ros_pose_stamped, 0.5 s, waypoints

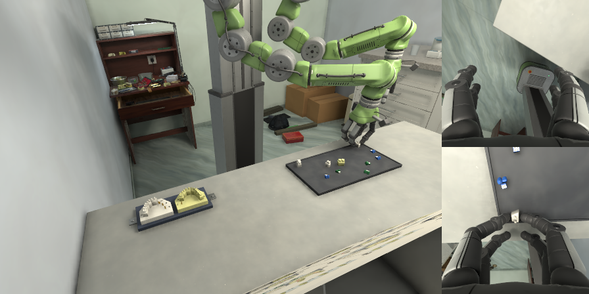R 454 106 27, -14 4 -99, -27 -96 0, 17, tips 18 -17 147, 18 17 147, -18 17 146, -18 -17 147. L 399 381 122, 0 0 -100, 23 -97 0, 126, tips 18 74 147, 18 -74 147, -18 -74 147, -18 74 147. Base. Camera 843 -742 504, -73 47 -50, 57 81 -7
right_pose: {position: {x: 0.4539, y: 0.1057, z: 0.0274}, orientation: {x: -0.988, y: 0.135, z: 0.072, w: 0.011}}
right_gripper: {position: 0.0172}
right_thumb: {thumb_x: 0.0184, thumb_y: -0.0166, thumb_z: 0.1467}
right_index: {index_x: 0.0184, index_y: 0.0166, index_z: 0.1466}
right_middle: {middle_x: -0.0184, middle_y: 0.0170, middle_z: 0.1464}
right_ring: {ring_x: -0.0184, ring_y: -0.0167, ring_z: 0.1466}
left_pose: {position: {x: 0.3994, y: 0.3814, z: 0.1215}, orientation: {x: -0.993, y: -0.115, z: 0.000, w: 0.000}}
left_gripper: {position: 0.1261}
left_thumb: {thumb_x: 0.0184, thumb_y: 0.0740, thumb_z: 0.1466}
left_index: {index_x: 0.0184, index_y: -0.0741, index_z: 0.1465}
left_middle: {middle_x: -0.0184, middle_y: -0.0741, middle_z: 0.1465}
left_ring: {ring_x: -0.0184, ring_y: 0.0741, ring_z: 0.1465}
base: {forward: 0.0000, left: 0.0000, turn_left: 0.000}

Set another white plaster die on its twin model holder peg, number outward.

right_pose: {position: {x: 0.4539, y: 0.1055, z: 0.0275}, orientation: {x: -0.988, y: 0.135, z: 0.071, w: 0.011}}
right_gripper: {position: 0.0070}
right_thumb: {thumb_x: 0.0184, thumb_y: -0.0116, thumb_z: 0.1467}
right_index: {index_x: 0.0184, index_y: 0.0116, index_z: 0.1467}
right_middle: {middle_x: -0.0184, middle_y: 0.0120, middle_z: 0.1464}
right_ring: {ring_x: -0.0184, ring_y: -0.0117, ring_z: 0.1466}
left_pose: {position: {x: 0.3993, y: 0.3812, z: 0.1216}, orientation: {x: -0.993, y: -0.115, z: 0.000, w: 0.001}}
base: {forward: 0.0001, left: 0.0000, turn_left: 0.000}
